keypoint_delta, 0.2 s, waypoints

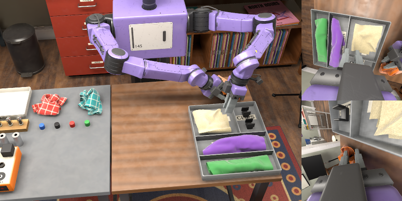R 322 1151 1126, 77 64 3, -61 74 -28, 22. L 282 1035 946, -21 96 -18, -7 17 98, 19. Base. Camera 1177, -2 72 69, 100 2 0

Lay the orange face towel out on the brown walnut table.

R506500499497503501503497503 L500500500 B500500500
